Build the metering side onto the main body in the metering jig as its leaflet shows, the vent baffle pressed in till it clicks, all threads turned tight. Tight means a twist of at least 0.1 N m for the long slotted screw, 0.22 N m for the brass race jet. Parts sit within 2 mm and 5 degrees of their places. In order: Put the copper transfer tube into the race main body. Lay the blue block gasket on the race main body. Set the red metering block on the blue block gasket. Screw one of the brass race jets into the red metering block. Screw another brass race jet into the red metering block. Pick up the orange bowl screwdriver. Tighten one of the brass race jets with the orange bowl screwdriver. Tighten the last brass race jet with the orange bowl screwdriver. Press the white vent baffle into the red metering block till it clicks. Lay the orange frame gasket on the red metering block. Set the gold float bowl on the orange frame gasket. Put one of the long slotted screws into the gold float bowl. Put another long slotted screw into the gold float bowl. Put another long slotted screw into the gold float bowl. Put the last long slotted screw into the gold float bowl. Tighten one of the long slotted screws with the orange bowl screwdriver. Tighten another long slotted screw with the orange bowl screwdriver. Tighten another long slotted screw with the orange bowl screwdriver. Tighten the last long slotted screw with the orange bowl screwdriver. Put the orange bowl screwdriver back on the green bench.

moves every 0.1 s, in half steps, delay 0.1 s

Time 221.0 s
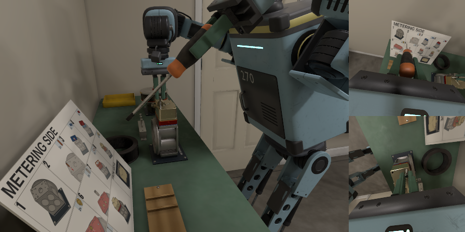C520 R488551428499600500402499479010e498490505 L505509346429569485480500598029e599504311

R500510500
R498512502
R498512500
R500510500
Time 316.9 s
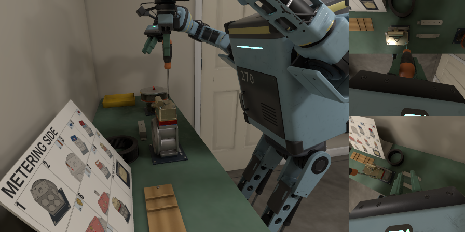C520 R469518501454576455430500572020e535498588 L493519454500600500486500599029e535464390

hold
L500500500
hold
hold
L500502498500498500500
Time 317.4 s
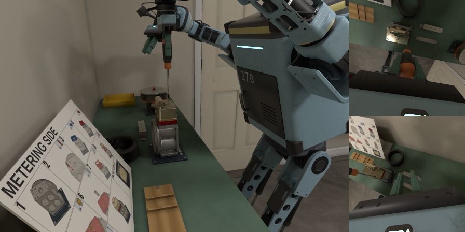C520 R469518501454576455430500572020e535498588 L493519455500600500481500598029e535464390

L502506498500496500500
L502506498
L500506498
L500504494
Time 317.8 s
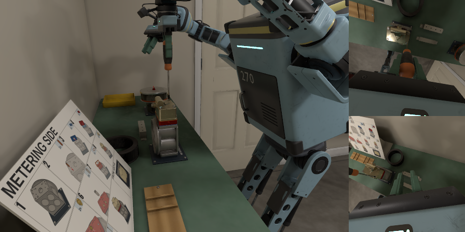C520 R469518501454576455430500572020e535498588 L493520454500600500480500598029e535464389

L501504490
L501504488
L503504486
hold
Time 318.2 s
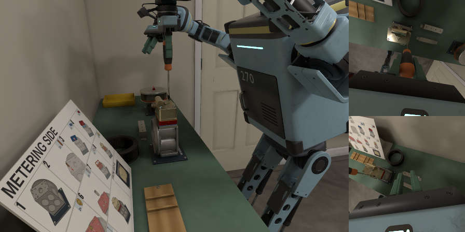C520 R469518501454577455430500572020e535498588 L493520453499600502480498598029e536464387

hold
L500506502494506498500
L497508508494514498500
L498506506496524498500
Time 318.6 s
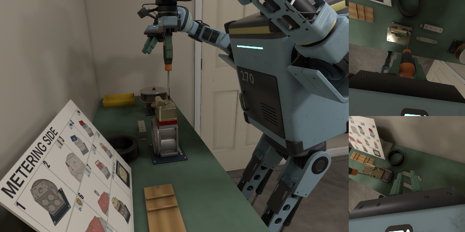C520 R469518501454576455430500572020e535498588 L493521453500600501484499599029e535465388

L500504502498530500500
L500504500500520500500
hold
hold
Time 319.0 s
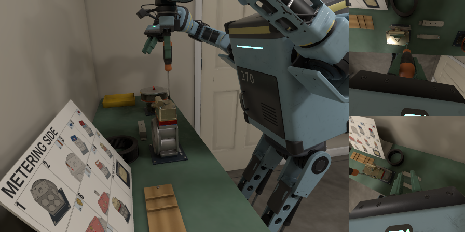C520 R469518501454576455430500572020e535498588 L493521453500600500498500600029e534466388

hold
L500506500500548500500
L500506500500596500500e487520491
L500506500500614500500
L500506500500614500500
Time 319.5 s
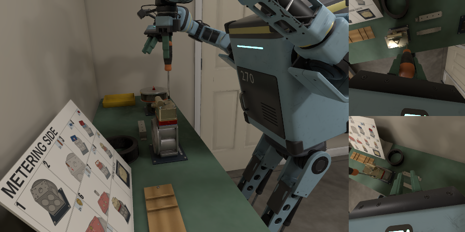C520 R469518501454576455430500572020e535498588 L493521454500600500542500591029e532469387

L500506500500614500500
L500506500500614500500
L500506500500614500500
L498506500500610500500e488522495
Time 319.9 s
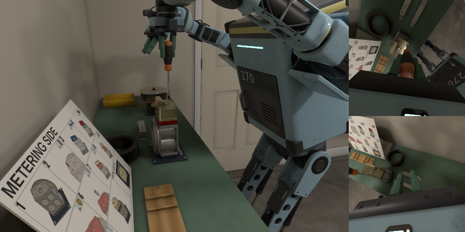C520 R469518501454577455430500572020e535498588 L493521454499600500596501529029e528475386

L498506500500586500500
L500506500500558500500
L500504500500544500500
L500504500500542500500
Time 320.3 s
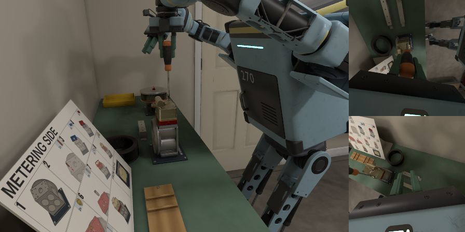C520 R469518501454576455430500572020e535498588 L493521454499600500596501472029e527478385

L500504500500544500500
L500504500500544500500
L500504500500542500500
L498504500500542500500
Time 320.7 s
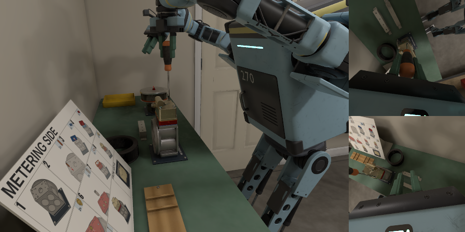C520 R469518501454576455430500572020e535498588 L493521454500600501583501444029e526480385

L500504500498542500500
L500504500498542500500
L500504500500532500500
L500504500500520500500
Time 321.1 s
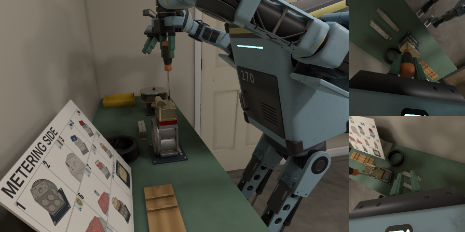C520 R469518501454576455430500572020e535498588 L493521454500600500563500422029e525482385

L500504500500516500500
L500500500500498500500
hold
hold
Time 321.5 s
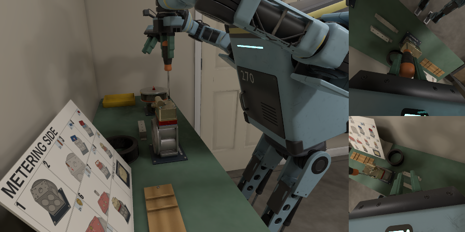C520 R469518501454577455430500572020e535498588 L493521454500600500560501420029e525482385

hold
hold
L500500500500490500500
L500498500500482500500
L500486500500488500500
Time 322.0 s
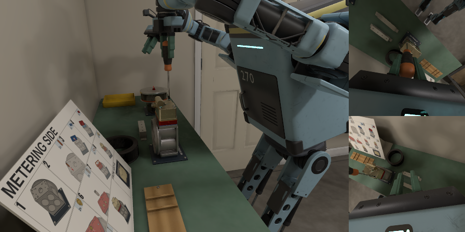C520 R469518501454576455430500572020e535498588 L493521454500600500564501423029e525481385

L500474498500488500500
L498466494500456500500
L495466486500420498500
L493468479502402498500
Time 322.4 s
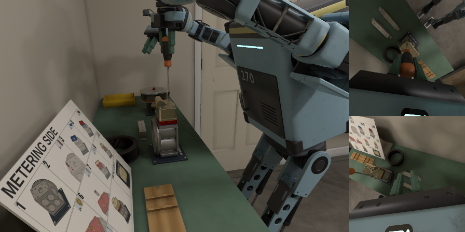C520 R469518501454576455430500572020e535498588 L493515453500600500582500442029e527477386

L494470477502400500500
L494474474500398500500e521466489
L494478474500400498500e523466490
L492482471500400500500
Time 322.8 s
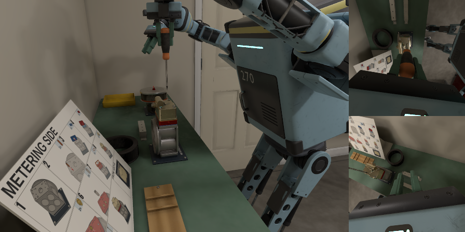C520 R469518501454576455430500572020e535498588 L491509448500600500599500515029e532470383

L490486469500398500500
L490490467500398500500
L490494465502398498500
L490496467502400498500
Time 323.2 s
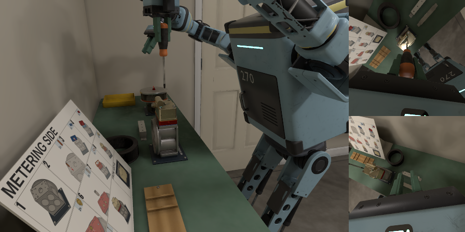C520 R469518501454576455430500572020e535498588 L489507441499600500561500579029e535466379

L490498467500400500500e521476489
L492502469500398500500
L492504473500398500500
L492508475500398498500
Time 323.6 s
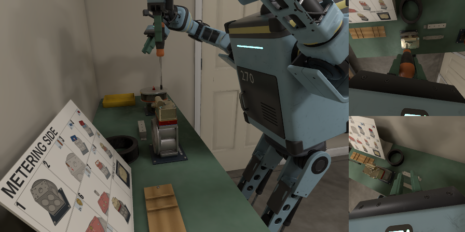C520 R469518501454576455430500572020e535498588 L487507434499600501489499599029e539462377

L494510477500400498500
L495516484500408500500
L495524488500422500500e512488499
L498532494502452500500e506494496
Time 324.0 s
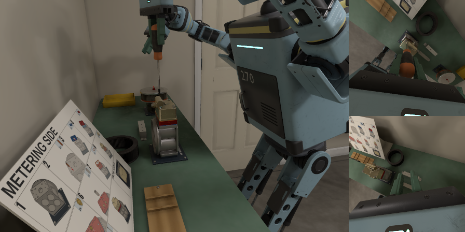C520 R469518501454576455430500572020e535498588 L486510430500600500427500568029e542459376

L500534498500482500500e500502494
L500526498e496506496
L498516500500500500500e498504498
hold
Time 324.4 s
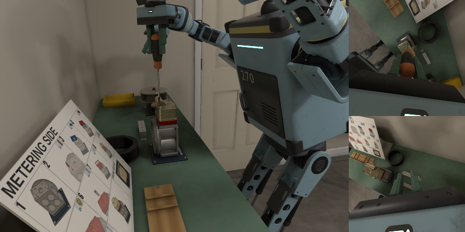C520 R469519501454577455430500572020e535498588 L485516429500600500418500557029e542460375

hold
hold
hold
hold
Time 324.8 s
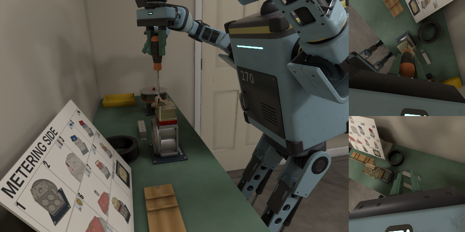C520 R469518501454576455430500572020e535498588 L485517429499600500418499557029e542460375

L502502500500498498500
L504502500500494498500
L502502500500492500500
L500504500
L500506500
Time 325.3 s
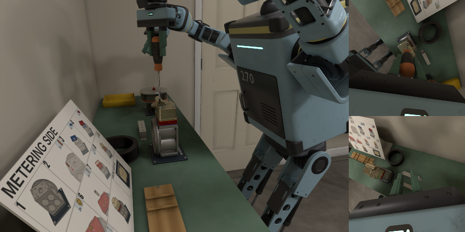C520 R469518501454576455430500572020e535498588 L486517429500600500415500553029e542460375

L500508500
L500506500
L500506500
L500506500
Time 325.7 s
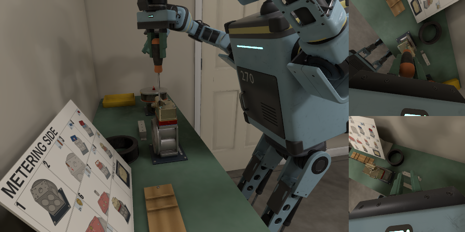C520 R469518501454576455430500572020e535498588 L486519429500600500415500553029e541460375

L500508500
L500506500
L500500500
hold
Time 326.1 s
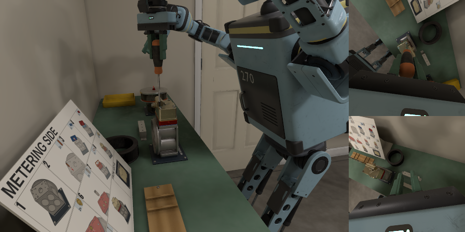C520 R469518501454576455430500572020e535498588 L486519429500600500415500553029e541460375

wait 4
L500502500
L500504500
L504504496
L509504493
